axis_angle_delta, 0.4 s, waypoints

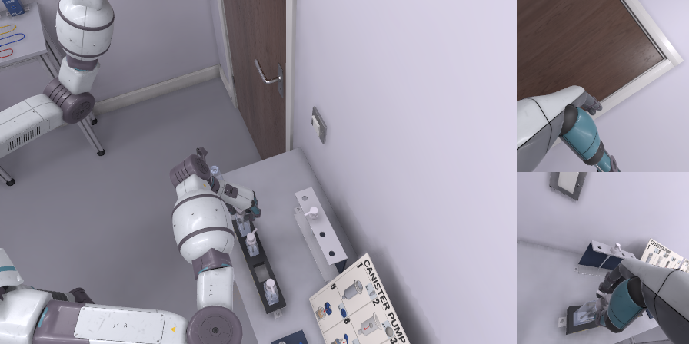R 647 -251 156, -1 -1 -100, 60 -80 0, 24, tips 21 35 153, 34 78 155, 9 80 154. L 823 50 768, 30 -96 0, -96 -30 -2, 119, tips 21 14 152, 30 -130 154, 6 -130 154. Camera 312 -803 1458, 31 41 -86, 75 -66 -5

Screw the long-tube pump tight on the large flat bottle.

right position: -0.1 -0.2 0.0; rotation: 0.02 0.00 1.00 47.0; gripper: 5.5; thumb: 0.0 -1.6 0.0; index: -0.1 1.8 0.0; middle: 0.0 1.7 0.0
left position: -0.1 -0.1 0.1; rotation: 0.75 -0.60 0.26 0.1; thumb: 0.0 0.0 0.0
